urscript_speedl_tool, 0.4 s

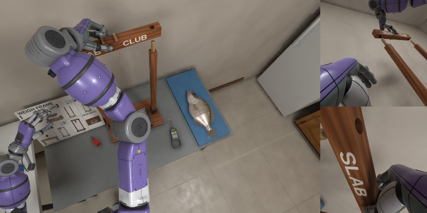R -155 458 426, 68 67 28, -38 0 92, 24, tips 19 31 125, 24 70 125, 5 70 124, -10 41 66. L -461 744 262, 43 44 79, -16 90 -41, 59, tips 15 -9 125, 23 -84 125, 7 -84 125, -10 -40 66. Base. Camera 1946, 3 92 40, 100 -3 0

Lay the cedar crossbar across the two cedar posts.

speedl(in_tool([0.017, -0.001, 0.021, 0.12, 0.03, -0.05]), a=5) # right
rq_move(230) # right
set_thumb([0.000, 0.000, 0.000]) # right
set_index([0.000, 0.000, 0.000]) # right
set_middle([0.000, 0.000, 0.000]) # right
set_ring([0.000, 0.000, 0.000]) # right
speedl(in_tool([0.000, 0.000, 0.000, 0.00, 0.00, 0.00]), a=5) # left
rq_move(98) # left
set_thumb([0.000, 0.000, 0.000]) # left
set_index([0.000, 0.000, 0.000]) # left
set_middle([0.000, 0.000, 0.000]) # left
set_ring([0.000, 0.000, 0.000]) # left
set_base([0.000, 0.000, 0.000])
